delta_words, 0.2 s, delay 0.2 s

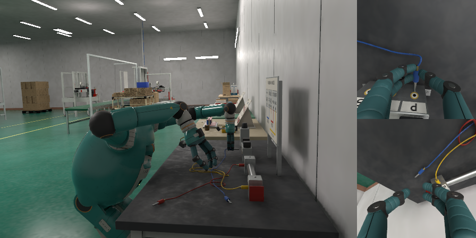R 103 301 1077, 44 86 -26, 62 -8 78, 25, tips 0 -22 145, 12 20 146, -12 20 147. L 299 386 1742, 0 100 -2, 13 1 99, 5, tips 0 12 144, 12 -8 146, -12 -13 146. Base. Camera 438, 0 12 99, 100 3 0

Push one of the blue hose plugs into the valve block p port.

R close 1t500500500i500501500m500500500 L right 20 near 3 tipright 1 close 5t500482491i500514494m500513495 B500500500
